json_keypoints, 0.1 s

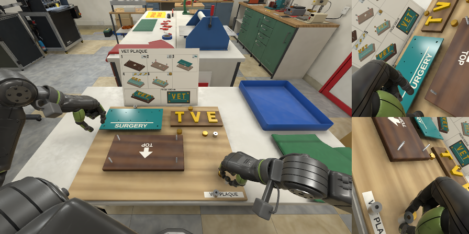R 340 -44 60, 1 0 -100, 45 89 1, 5, tips 15 33 124, 16 61 125, 6 45 63, -10 43 56, -22 42 51. L 294 424 164, -1 -1 -100, -98 19 1, 17, tips 15 -25 125, 15 -69 125, 6 -44 74, -10 -40 66, -21 -39 60. Base. Camera 96 34 532, 65 29 -70, 40 -92 0
{"right": {"points": [338.4, -44.3, 180.3, 334.3, -55.3, 60.2, 345.6, -32.6, 60.4], "thumb": [15.1, 32.6, 124.2], "index": [15.6, 60.9, 125.3], "middle": [6.4, 45.2, 62.7], "ring": [-10.3, 43.3, 55.7], "little": [-22.0, 41.9, 50.9]}, "left": {"points": [295.0, 424.8, 284.0, 276.2, 427.4, 164.1, 312.2, 420.5, 163.9], "thumb": [15.2, -24.8, 124.6], "index": [15.3, -69.2, 125.3], "middle": [6.2, -43.7, 74.3], "ring": [-9.9, -40.1, 66.0], "little": [-21.5, -39.2, 59.5]}, "base": [0.0, 0.0, 0.000]}

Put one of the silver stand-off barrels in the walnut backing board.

{"right": {"points": [344.3, -30.6, 222.8, 341.1, -39.5, 102.8, 349.9, -21.6, 102.9], "thumb": [16.1, 43.4, 121.2], "index": [17.1, 50.9, 122.3], "middle": [6.4, 45.3, 62.7], "ring": [-10.1, 42.8, 55.8], "little": [-21.7, 42.0, 51.0]}, "left": {"points": [294.9, 424.8, 284.0, 276.0, 427.5, 164.1, 312.1, 420.6, 163.9], "thumb": [15.3, -24.4, 124.8], "index": [15.3, -69.4, 125.0], "middle": [6.1, -43.7, 74.7], "ring": [-10.0, -40.5, 66.5], "little": [-21.2, -39.2, 59.9]}}
